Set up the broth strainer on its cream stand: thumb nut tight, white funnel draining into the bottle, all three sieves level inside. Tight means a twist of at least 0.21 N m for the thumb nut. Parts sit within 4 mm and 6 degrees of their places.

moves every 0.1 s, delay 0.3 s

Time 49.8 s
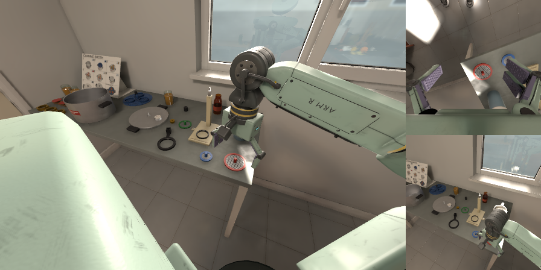C541 R524585322500600500429500570120e591548266

hold
R500497500
R500490500e500491500
R500483500e500482500
R500480500e501479500
R500485500e500483500
R500492500
R500498500
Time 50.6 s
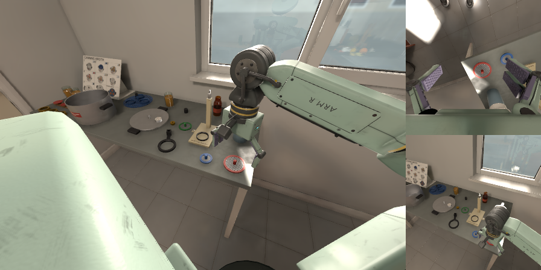C541 R524584322500600500429500570120e591549266

hold
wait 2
B501501501
B505505504
B510511509
B516517515
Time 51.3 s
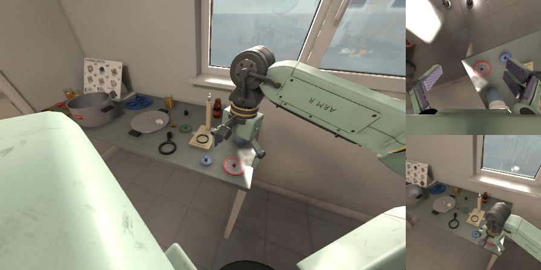C541 R524584322500600500429500570120e591548266

B521523520
B526529525
B529533528
B533538532
B536540534
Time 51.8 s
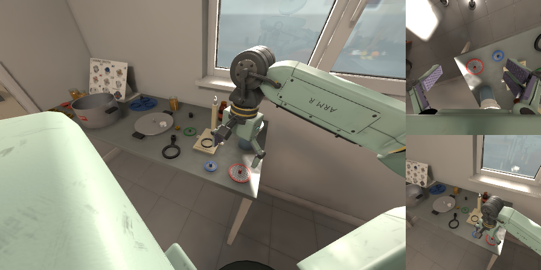C540 R524584322500600500429500570120e591548266

B537542536
B539544538
B540545539
B539544537
B538543537
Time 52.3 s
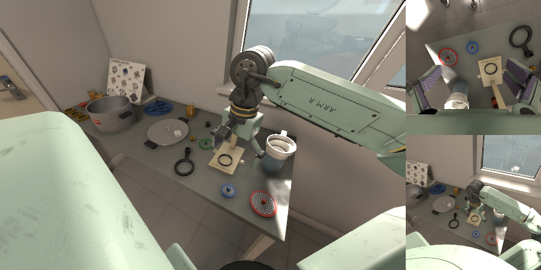C541 R524584322500600500429500570120e591548266

B535540535
B532537532
B529533528
B526528524
B521523520
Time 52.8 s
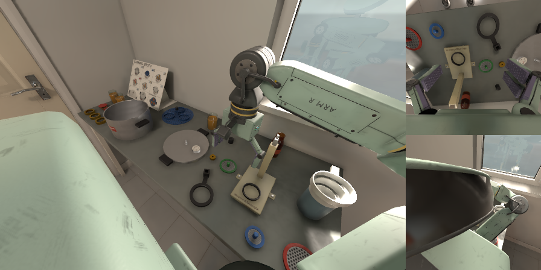C541 R524584322500600500429500570120e591548265

B515517514
B510511510
hold
hold
hold
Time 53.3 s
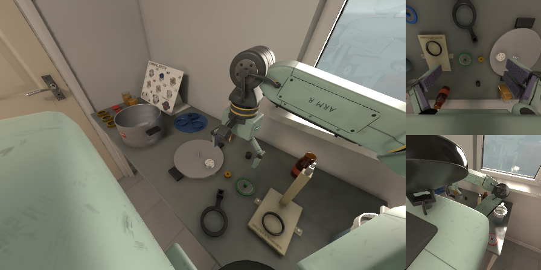C541 R524584322500600500429500570120e591548266

hold
hold
hold
hold
R507501502
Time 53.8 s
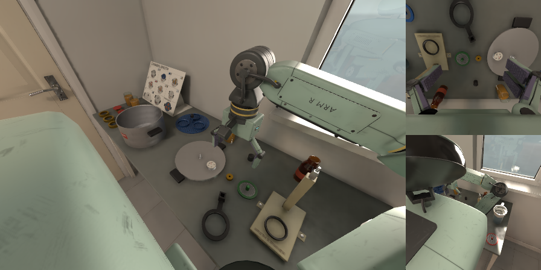C541 R524584322500600500429500570120e591548266

R517502504500501500497
R532504507500502500500
R544506510500503500495e511513480
R551507511500503500500e508502472
R554507512500504500500e505499474
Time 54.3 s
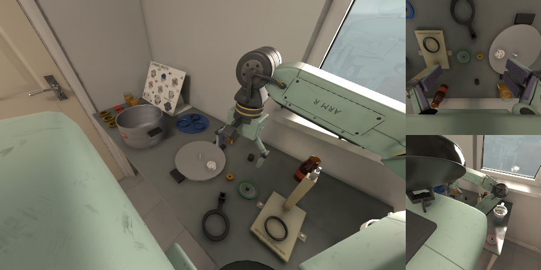C541 R529585323500600500429500570118e592549264

R557507511500504499500e506506478
R557508510500503499496e506510483
R557508509501503499500e502498481
R557507508501504499496e500494483
R558506506500504499500
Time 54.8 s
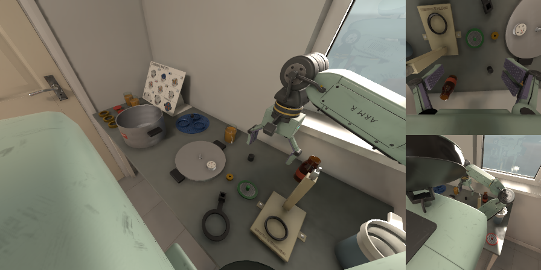C541 R557589328499600499434500575114e596553253

R558507506500503499497
R558510505501503499500
R555512503501504499500
R548518503
R537522503500502499500
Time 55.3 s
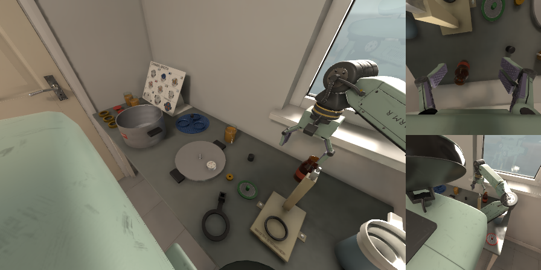C541 R586593332499600499438500579105e597555246

R523521502
R511517501
R503512501
R500507501
hold
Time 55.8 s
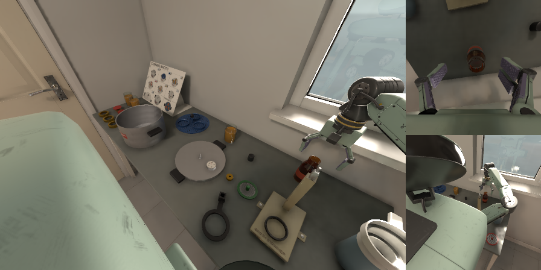C541 R606602333499600500441500581105e599561245

hold
R500500500
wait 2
R499501503
R498501506500501500460
R498503506500501500460
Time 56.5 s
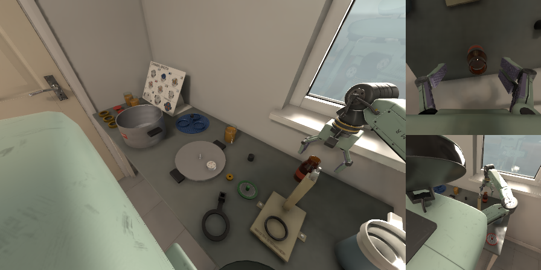C541 R607605333500600500441500581105e600563245

R499504504500500500460
R500504502500499500460
R500503501500500500460
R500502500500500500464
hold
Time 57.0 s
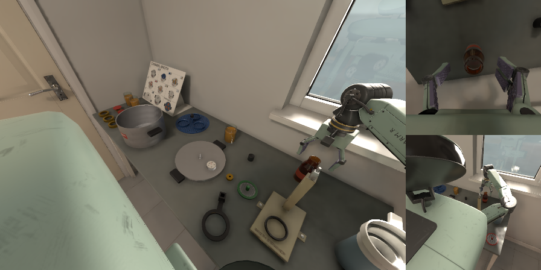C541 R606606335500600500442500581090e600563247

R500500500500500500460
R500500500500500500462
hold
hold
hold
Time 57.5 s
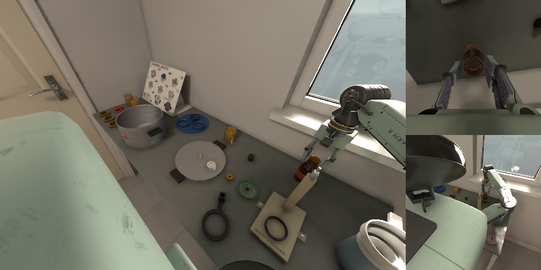C541 R606607335500600500442500581045e600564247

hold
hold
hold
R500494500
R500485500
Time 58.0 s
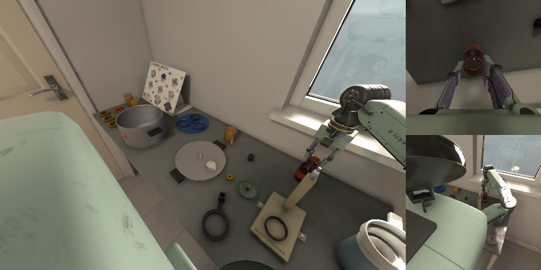C541 R606607335500600500442500581036e600564247

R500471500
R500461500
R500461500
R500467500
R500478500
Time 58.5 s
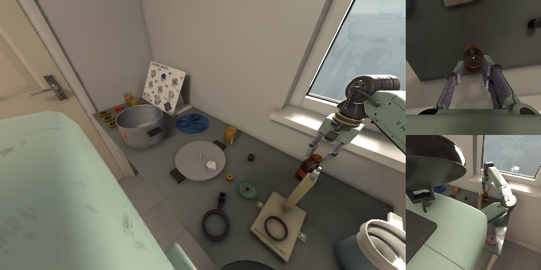C541 R606599335500600500442500581038e599561248

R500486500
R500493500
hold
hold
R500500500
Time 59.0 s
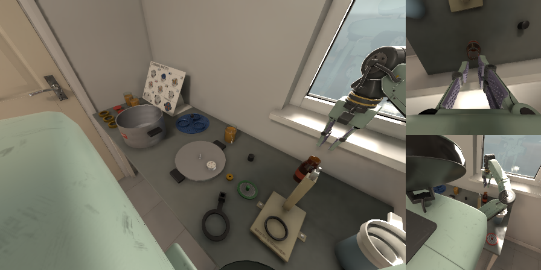C541 R606585335500600500442500581020e596553250

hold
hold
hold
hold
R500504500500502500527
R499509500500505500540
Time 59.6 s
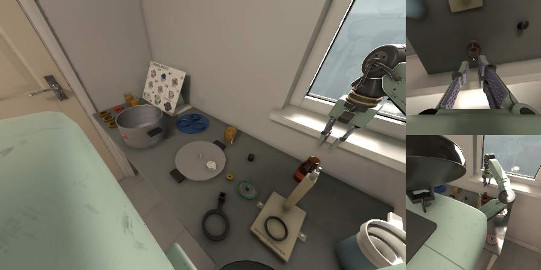C541 R606585335500600500442500581020e596553250

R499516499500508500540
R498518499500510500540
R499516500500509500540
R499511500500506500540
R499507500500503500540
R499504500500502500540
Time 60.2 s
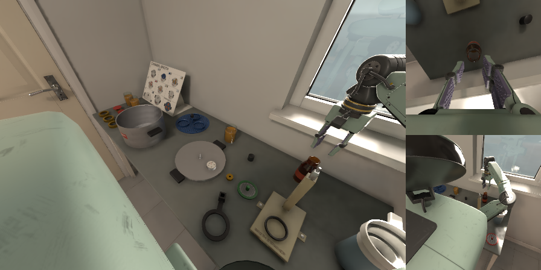C541 R606591335500600500451500587044e597555249

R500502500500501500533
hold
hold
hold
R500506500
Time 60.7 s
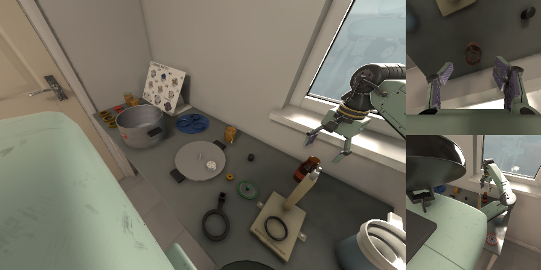C541 R605595335500600500457500590089e598556248

R500513499
R500521499
R500524500500500500460
R500521500500500500460
R500515500501500500460
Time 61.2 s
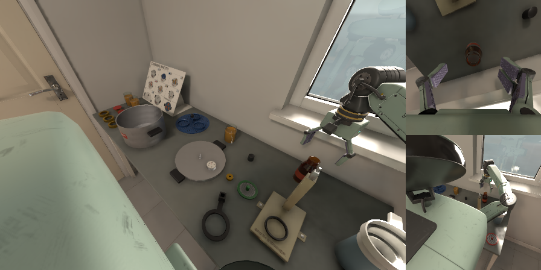C541 R605597335500600500456500590104e598558248

R500508499501500500460
R500505500500500500460
R500502500500500500468
hold
R500500500500500500460
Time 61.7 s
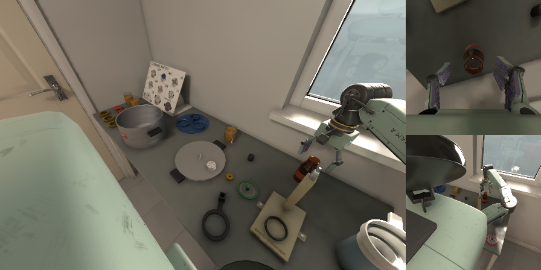C541 R605606335500600500456500590082e600562246

R500500500500500500465
hold
hold
hold
hold
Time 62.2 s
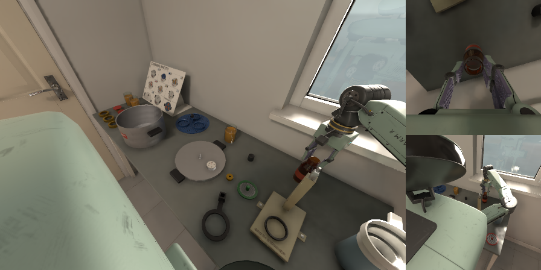C541 R605607335500600500456500590037e600563246

hold
hold
R500493500
R500485500
R500472500
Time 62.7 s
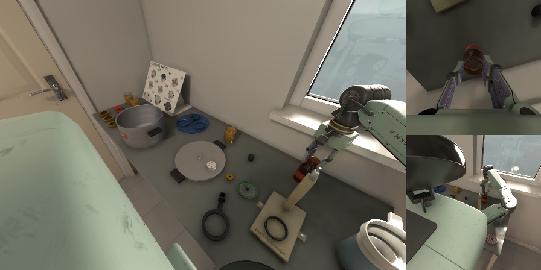C541 R605607335500600500456500590036e600563246

R500462500
R500460501
R500467500
R500476500
R500484500
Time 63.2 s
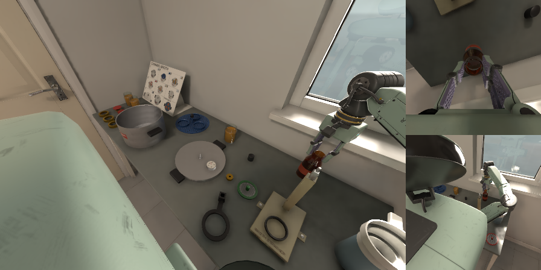C541 R605596335500600500456500590036e598557247

R500491500
R500495500
R500497500
hold
hold
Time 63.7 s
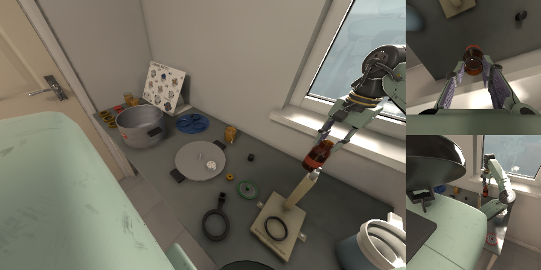C541 R605585335500600500456500590036e596552249

hold
B497501500
B488506500
B476512500
B463518500
B453522500
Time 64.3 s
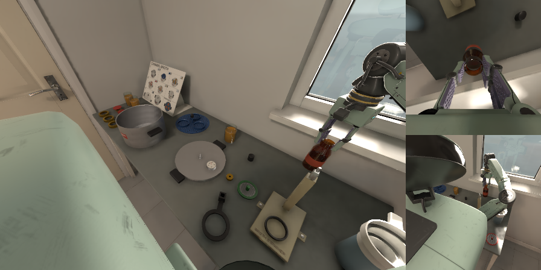C541 R605584335500600500456500590036e596552249

B446525500
B443527501
B443527501
B449524500
B456521500
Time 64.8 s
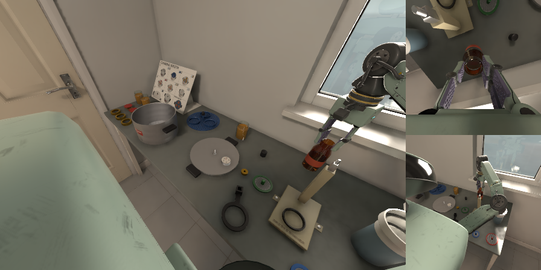C541 R605584335500600500456500590036e596552249

B467516500
B478511500
B491504500
hold
hold
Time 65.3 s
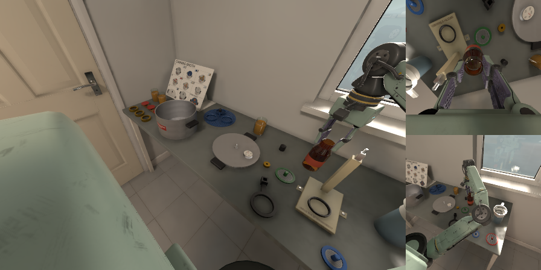C541 R605584335500600500456500590036e596552249

hold
hold
hold
hold
R500495500500502500500
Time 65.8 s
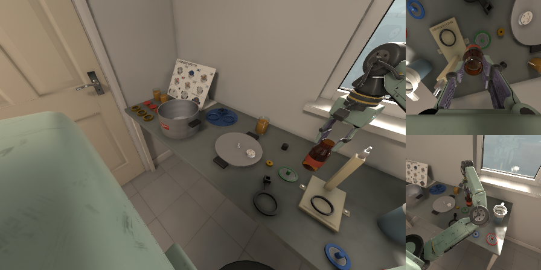C541 R605584335500600500456500590036e596552249

R500488500500506500500
R500480499500511500500
R500474497500515500500
R501473494500517500500
R501476491500518500500
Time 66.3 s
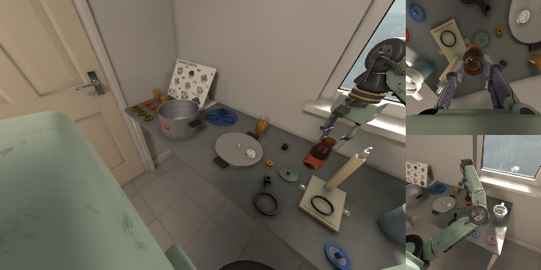C541 R605581335500600500462500592036e595550250

R502482487500519500500
R502488484500519500500
R502494481500519500500
R503500479500519500500
R503503477499519500500
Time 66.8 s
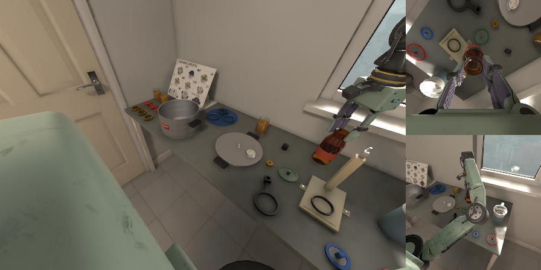C541 R606569330500600500493500600036e592543248

R503503476499519500500
R503502477500519501500
R503502476500519501500
R503503476500519500500
R502505478500519500500
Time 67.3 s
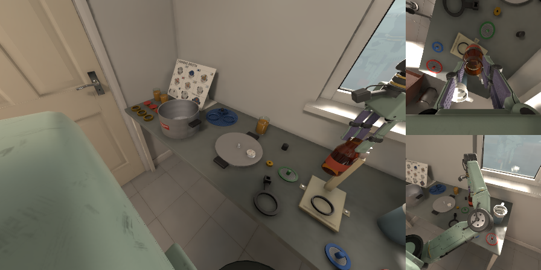C541 R607570319500600500527500596036e592541237

R502510481500519500500
R503516485500519500500
R502521489499519501500
R501525491500519501500
R501529493500519500500
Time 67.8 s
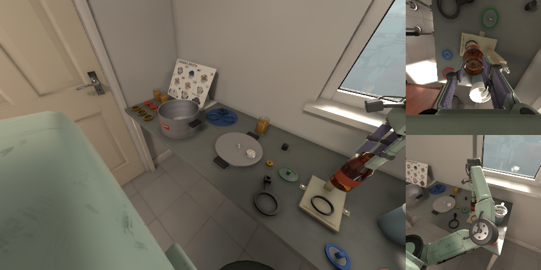C541 R609574307500600500559499581036e590540224

R501531495500518500500e503511490
R500530497500516500500e507518494
R500526499500514500500e507517495
R500519499500510500500
R500511500500506500500
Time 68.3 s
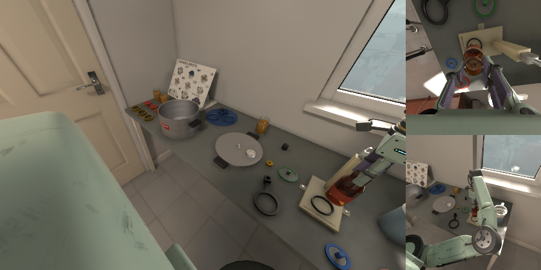C541 R609588304500600500583500556036e590544217

R500506500500504500500
R500503500
hold
hold
hold
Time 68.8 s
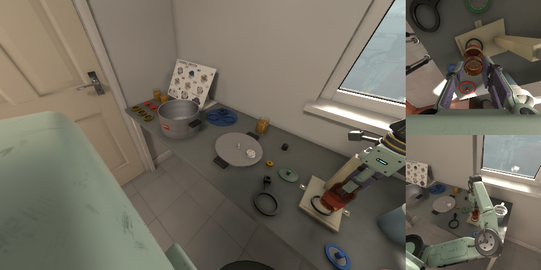C541 R609596303500600500590500544036e592549216

R499503504
R498506507
R499512506
R500515503
R500513501
R500510500
R500506500
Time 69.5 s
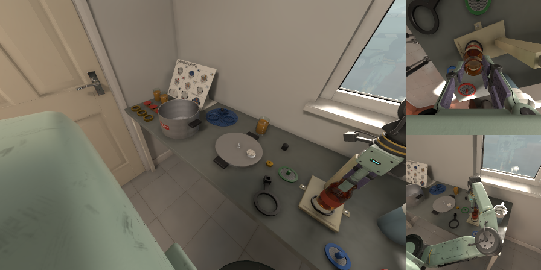C541 R609599305500600500590500544036e593550217

R500503500
hold
hold
R500501500500500500514
hold
hold
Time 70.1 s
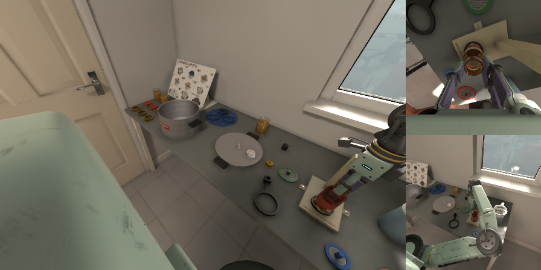C541 R609604305500600500590500544036e594552217

hold
hold
hold
hold
hold
